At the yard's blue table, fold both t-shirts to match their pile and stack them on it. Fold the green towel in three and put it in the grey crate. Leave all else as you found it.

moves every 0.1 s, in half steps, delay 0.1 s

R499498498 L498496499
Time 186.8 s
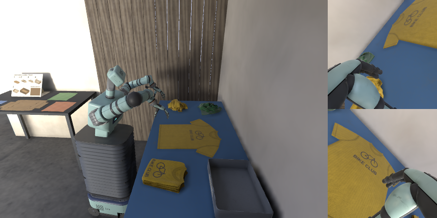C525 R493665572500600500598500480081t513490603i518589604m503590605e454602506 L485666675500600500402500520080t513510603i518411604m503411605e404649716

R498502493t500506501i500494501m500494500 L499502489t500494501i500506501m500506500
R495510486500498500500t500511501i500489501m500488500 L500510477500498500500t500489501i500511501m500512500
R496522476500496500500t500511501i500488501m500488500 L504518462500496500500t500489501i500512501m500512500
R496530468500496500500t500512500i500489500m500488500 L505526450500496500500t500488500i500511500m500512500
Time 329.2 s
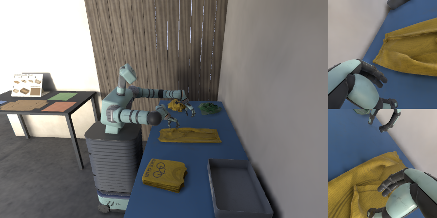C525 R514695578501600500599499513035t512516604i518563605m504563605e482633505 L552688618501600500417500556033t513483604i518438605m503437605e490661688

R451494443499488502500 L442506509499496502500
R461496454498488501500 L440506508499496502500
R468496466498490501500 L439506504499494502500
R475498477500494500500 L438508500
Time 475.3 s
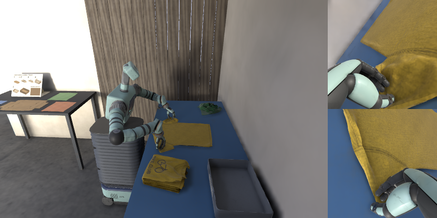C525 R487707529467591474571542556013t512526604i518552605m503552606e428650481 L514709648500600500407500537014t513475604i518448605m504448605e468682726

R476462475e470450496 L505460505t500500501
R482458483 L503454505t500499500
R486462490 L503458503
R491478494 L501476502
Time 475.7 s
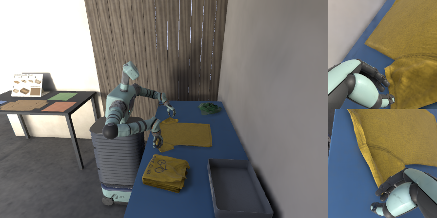C525 R482700524467591474571542556013t512526604i518552605m503552606e421639480 L515702649500600500407500537015t512475605i518448605m504447606e470677727

L500490500
L500496500
hold
R498496501
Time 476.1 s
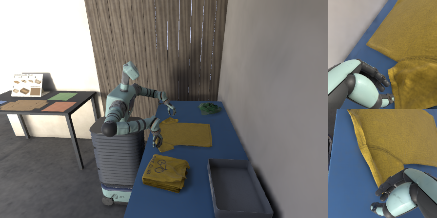C525 R482698523467591474571542556013t512526604i518552605m503552606e420636481 L515700649500600500407500537014t512474604i518448605m504447606e472675727

hold
B500499504
B501496516
B501491533
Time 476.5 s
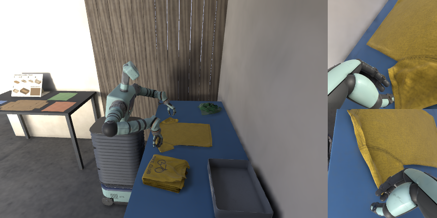C525 R482698523467591474571542556013t512526604i518552605m503552606e421636481 L515700650500600500407500536014t512474604i518448605m504447606e471675727

B502487548
B503484558
B503482564
B503483563
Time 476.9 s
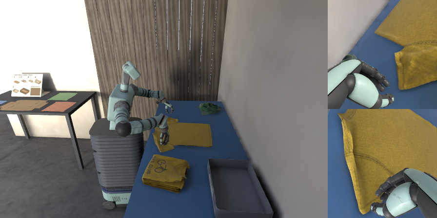C525 R497698532471591469561542567013t512526604i518552605m503552606e440636480 L509700662500600500402500521014t512474604i518448605m504447606e456675731

B503485557
B502487547
B501491533
B501496516
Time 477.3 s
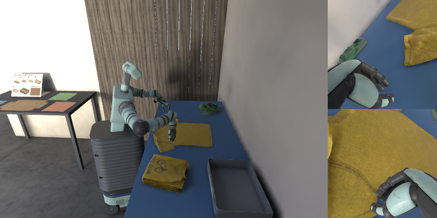C525 R510698542477591465549542576013t512526604i518552605m503552606e464636482 L501700673500600500400500505014t512474604i518448605m504447606e436675732

hold
hold
hold
hold
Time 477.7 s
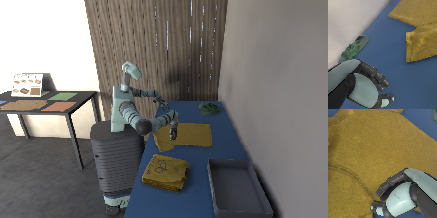C525 R511698544477591464548542577013t512526604i518552605m503552606e467636483 L500700674500600500400500503014t512474604i518448605m504447606e433675732

R509492506502498499500t500498500i500502500m500502499 L502490494500508500500t500502500i500498500m500498500
R520484518t500492500i500507500m500507499 L506482491500516500500t500508500i500492500m500493500
R532478527505496497500t500492500i500508500m500508499 L510476486500524500500m500493500
R542472534507494496500m500506500 L513472483500530500500
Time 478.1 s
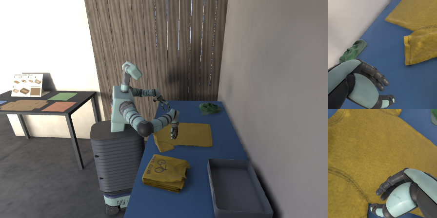C525 R513697545478591465548541578017t512525604i518554605m503554605e470639484 L501698673500600500400500509018t512476604i518445605m504445606e434674732

R544470537507496496500 L513470483500532500500
R542472534507496496500 L511470482498532499500
R542472534508494494500 L511470482498532499500
R544470537508494494500 L514468481500534500500
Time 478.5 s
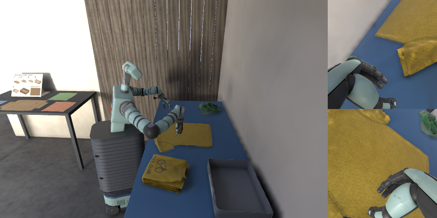C525 R525690554482594470545535582029t512519604i518560605m503560605e478646488 L505692668500600500407500535029t512482604i518440605m504440606e438671732

R544470537507494496500 L514470481500534500500
R544472535507496496500 L513470483500532500500
R544472537510496494500 L513470483500532500500
R542472536508494494500 L514470481498532499500e531498484
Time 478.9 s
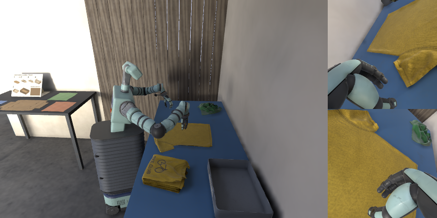C525 R536685562486596475543529586029t512519604i518560605m503560605e488650495 L508685664500600501419500558029t512482604i518440605m504440606e444668730

R542470534508494494500 L514470481498532499500e532500482
R542470534507496496500 L511470482500532500500e534494480
R542472536507496496500 L511468482500532500500
R544472537508494494500 L514470481500532500500
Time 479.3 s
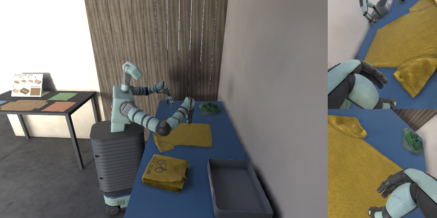C525 R546679570490597480540522589029t512519604i518560605m503560605e496652504 L511679660500600500436500576029t512482604i518440605m504440606e451667726

R544470535508494494500 L514470481501532498500
R541472534508496494500 L511470482500532500500
R532478527507498496500 L508476488500524500500
R522484518505498497500 L506482491500516500500
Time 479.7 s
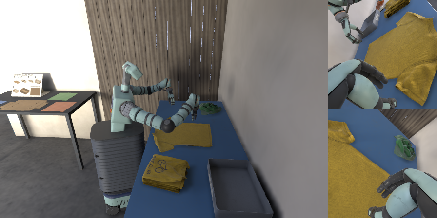C525 R555674577493599485538516591029t512519604i518560605m503560605e503652513 L514674656500600500454500589029t512482604i518440605m504440606e458663722

R508490508 L502490494498508499500
R499494502
hold
L498496501
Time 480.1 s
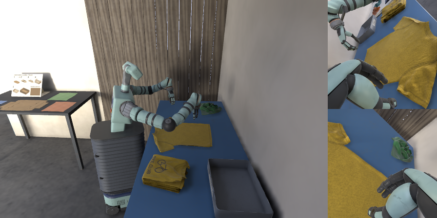C525 R558672580494599487537514592029t512519604i518560605m503560605e505652517 L515672655500600500461500592029t512482604i518440605m504440606e461662720

hold
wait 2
R500496500 L499498502
hold
R498498501
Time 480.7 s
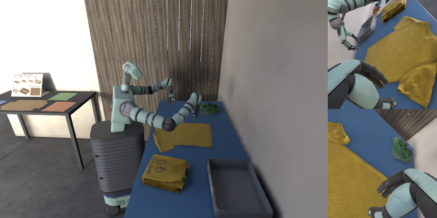C525 R559672580495599487537514592029t512519604i518560605m503560605e505652517 L516672655500600500460500592029t512482604i518440605m504440606e461662720

hold
hold
R498502499 L498502499e501498502
R500520500e506514500 L498518499e502494515
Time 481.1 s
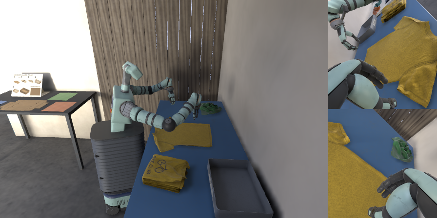C525 R558672580495599487537514592029t512519604i518560605m503560605e505652517 L516672655500600500460500592029t512482604i518440605m504440606e461662720

R500538500499500502500e510526492 L500538500501500502500e504502524
R502550501e513534491 L501550502e508514523
R501550502e511538489 L501550502e506522522
R498542499e511536489 L498540499e509526519
